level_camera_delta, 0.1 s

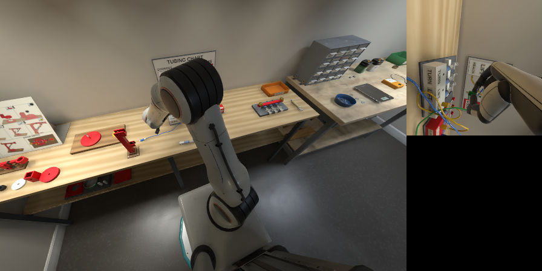R -164 584 688, 62 48 62, -67 -9 74, 0, tips 25 51 154, 26 79 157, 9 64 89, -14 61 79, -31 59 72. Base. Camera 1589, 0 81 59, 100 0 0

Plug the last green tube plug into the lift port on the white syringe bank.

R507533504506494485500t501507497i501492496m500500500r500500500l501500500 B500500500
